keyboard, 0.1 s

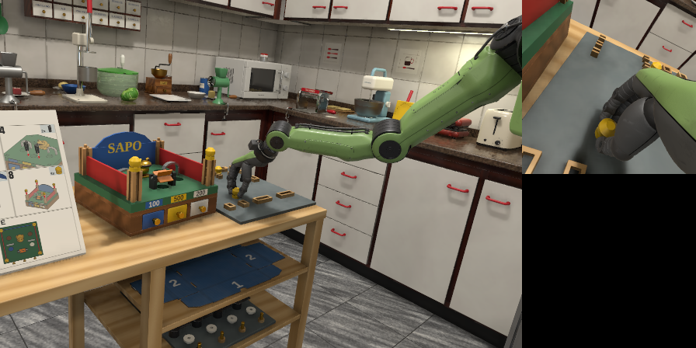R -27 395 1145, -14 98 -11, -61 0 80, 18, tips 15 28 124, 24 61 125, 6 61 125, -10 40 60. Base. Camera 1225, 3 28 96, 99 -12 0

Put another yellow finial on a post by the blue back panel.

> r3 x14
